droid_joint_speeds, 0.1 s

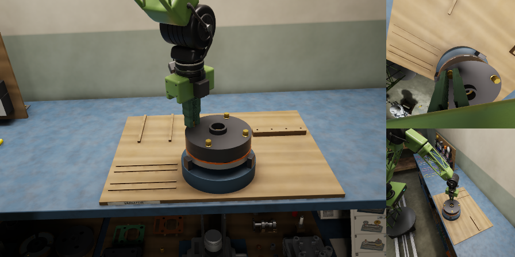R joints 4 31 106 0 43 -81, 798 -51 127, 0 0 -100, 97 -22 0, 11. Torso joints 577. Base. Camera 218 -441 538, 71 48 -51, 54 -84 -4

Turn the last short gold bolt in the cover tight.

[0.00, 0.00, 0.00, 0.00, -0.01, 1.62, 0.91, 0.000, 0.000, 0.000, 0.00]
